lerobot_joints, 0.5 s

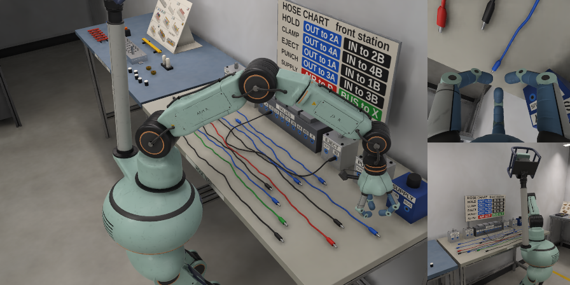R joints 45 47 68 0 54 -46, 438 -477 68, 1 -14 -99, 100 2 1, 24, tips 0 -20 132, 17 10 133, -17 10 133. Torso joints 291. Base. Camera -385 -1133 1004, 36 75 -56, 88 -48 -7
{"j1.pos": 44.9, "j2.pos": 47.1, "j3.pos": 68.4, "j4.pos": -0.3, "j5.pos": 53.6, "j6.pos": -45.5, "grip.pos": 17, "thumb_x.pos": 0.0, "thumb_y.pos": -19.9, "thumb_z.pos": 132.4, "index_x.pos": 17.4, "index_y.pos": 10.1, "index_z.pos": 132.9, "middle_x.pos": -17.5, "middle_y.pos": 9.8, "middle_z.pos": 132.5, "t1.pos": 291.3, "forward.pos": 0.0, "left.pos": 0.0, "turn_left.pos": 0.0}

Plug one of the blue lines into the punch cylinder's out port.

{"j1.pos": 43.4, "j2.pos": 49.7, "j3.pos": 73.2, "j4.pos": -0.6, "j5.pos": 46.2, "j6.pos": -43.3, "grip.pos": 17, "thumb_x.pos": 0.0, "thumb_y.pos": -20.7, "thumb_z.pos": 132.5, "index_x.pos": 17.3, "index_y.pos": 10.0, "index_z.pos": 132.9, "middle_x.pos": -17.4, "middle_y.pos": 9.7, "middle_z.pos": 132.6, "t1.pos": 291.3, "forward.pos": 0.1, "left.pos": 0.0, "turn_left.pos": 0.0}
